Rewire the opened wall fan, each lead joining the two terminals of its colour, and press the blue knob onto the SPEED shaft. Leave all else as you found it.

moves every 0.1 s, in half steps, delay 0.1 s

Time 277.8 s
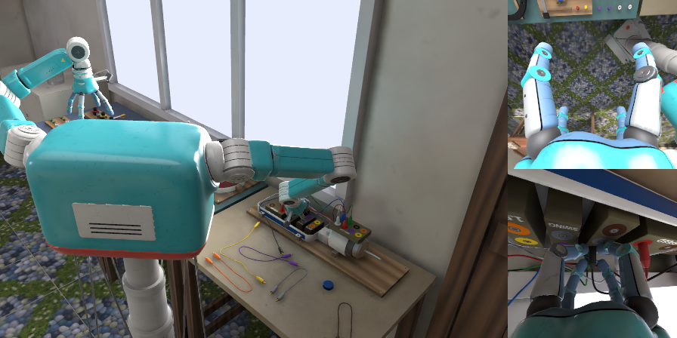C530 R550741588529576559460454579023t500483623i518500623m500520623r481500624e564648515 L361641592500600500600500495126t500573623i573500623m500427623r427500623e304620561

R490476475497498500500
R479462458485496495500t500499500i501500500
R469460441468494491500t500501499i499500500
R467470440451488489500i499500500
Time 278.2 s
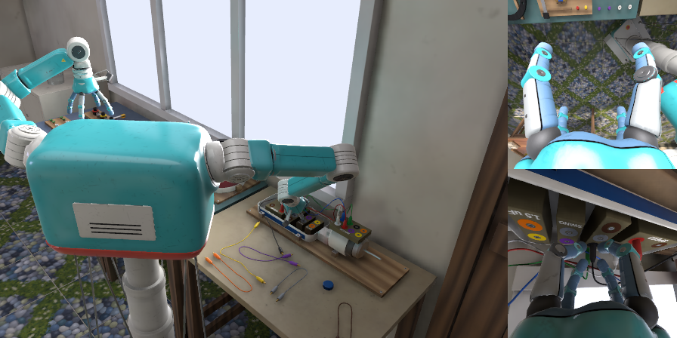C530 R547736581529579553458461582026t500480624i519500623m500519623r481500623e565642514 L361641592500600500600500495126t500573623i573500623m500427623r427500623e304620561

R471484445438484489500t500498500i502500500m500503500r497500500
R474494451433482489500t500498500
R474500454431480494500
R474504456432480499500m500501500
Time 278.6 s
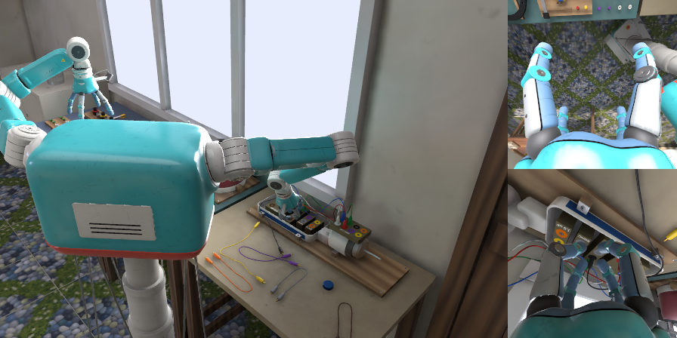C530 R541733569532593518446502584029t500479623i521500623m500521623r479500623e563637522 L361641592500600500600500495126t500573623i573500623m500427623r427500623e304620561

R476508458431480504500
R477510459431480509500
R477514459434480512500e467526551
R476518458433480516500e462536549
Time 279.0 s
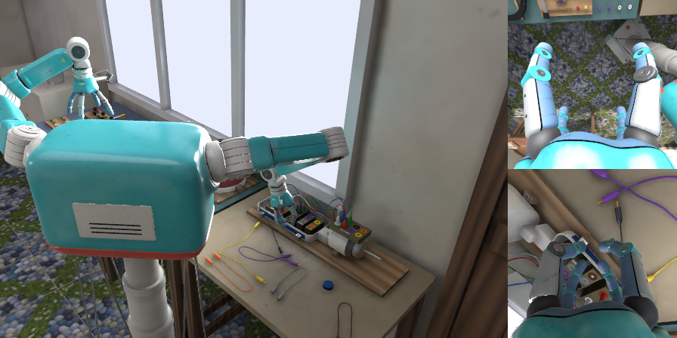C530 R536735559529592475434538565029t500479623i521500623m500522623r478500623e557641533 L361641592500600500600500495126t500573623i573500623m500427623r427500623e304620561

R477526456435482520500e459550544
R480538462439486521500e456562536
R483548467448488521500e451568532
R490544481468494515500
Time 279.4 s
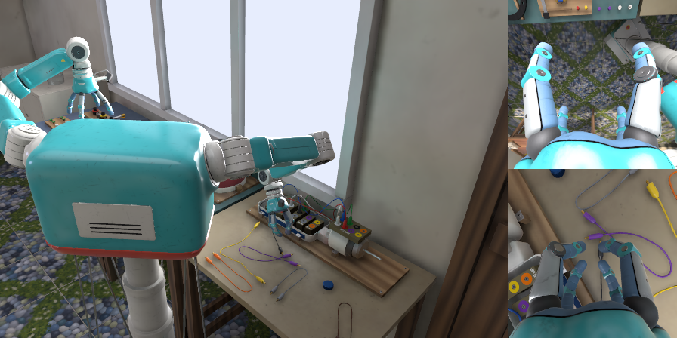C530 R531742550521576438421551535029t500479623i521500623m500522623r478500623e547653541 L361641592500600500600500495126t500573623i573500623m500427623r427500623e304620561

R497534492
R500518497
hold
hold
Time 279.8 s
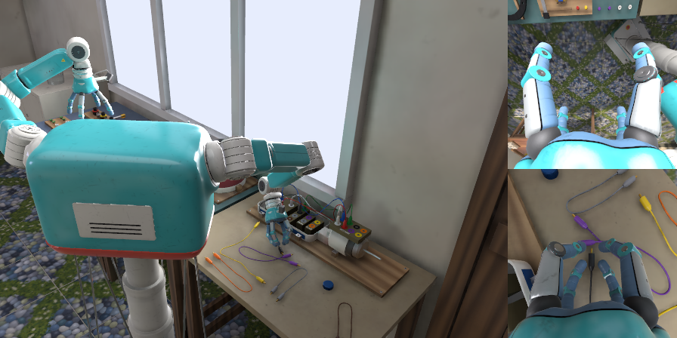C530 R530748548519570432418550529029t500479623i521500623m500522623r478500623e545658542 L361641592500600500600500495126t500573623i573500623m500427623r427500623e304620561

hold
hold
R500506500
R500516503
R500528503
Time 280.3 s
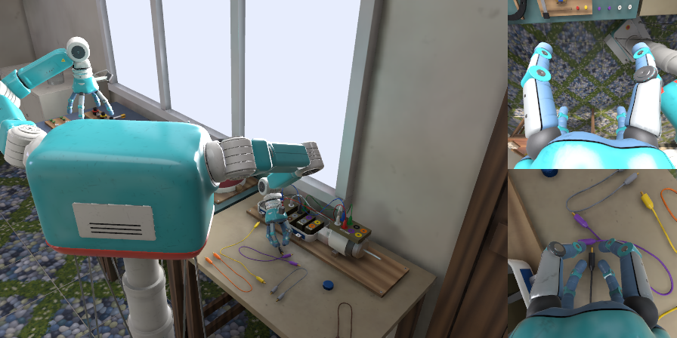C530 R530750549519571432418550529029t500479623i521500623m500522623r478500623e544659542 L361641592500600500600500495126t500573623i573500623m500427623r427500623e304620561

R500532503
R500526500
R501516498
R500512497t500505500i494500500m500497501r503500501
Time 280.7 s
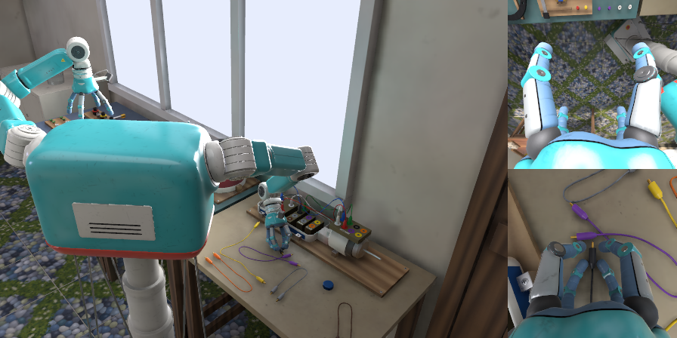C530 R530755549519571432419550529025t500479623i521500623m500517621r483500621e541663543 L361641592501600500600499495126t500573623i573500623m500427623r427500623e304620561

hold
Rt500506500i494500500m500505502r495500502
Rt500506500i494500500
Rt500505500i494500500
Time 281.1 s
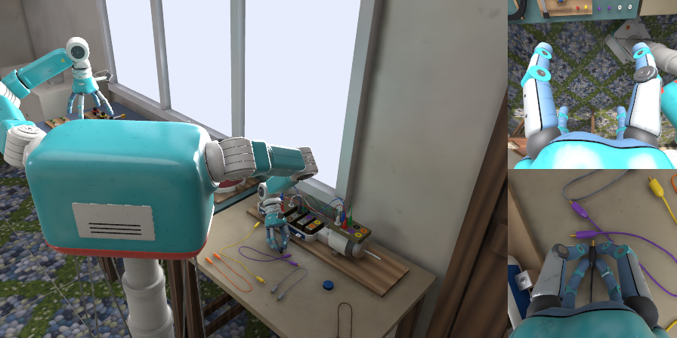C530 R530755550519571432418550529016t500485623i515500624m500515621r485500621e541663543 L361641592501600500600500495126t500573623i573500623m500427623r427500623e304620561

Rt500506499i494500499
Rt500506499i493500499
Rt500505500i494500500
Rt500504501i495500500
